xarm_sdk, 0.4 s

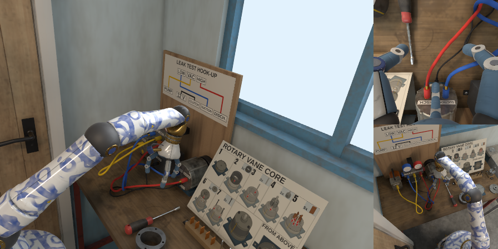R 590 -51 923, -24 5 -97, 64 76 -12, 103, tips 0 -60 147, 52 30 147, -52 30 147. Base. Camera -35 -638 1536, 72 56 -41, 65 -75 10
arm.set_servo_cartesian([589.6, -51.0, 923.0, -173.1, -12.2, 138.4])
arm.set_gripper_position(619)
arm.move_thumb(0.0, -59.9, 146.7)
arm.move_index(51.8, 29.7, 147.0)
arm.move_middle(-51.7, 29.6, 147.1)
base.move(0.0, 0.0, 0.0)

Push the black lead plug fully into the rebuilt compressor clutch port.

arm.set_servo_cartesian([590.5, -50.7, 918.8, -173.2, -12.1, 138.4])
arm.set_gripper_position(622)
arm.move_thumb(0.0, -60.5, 146.6)
arm.move_index(52.1, 29.8, 147.0)
arm.move_middle(-52.1, 29.7, 147.0)
base.move(-0.1, 0.0, 0.0)
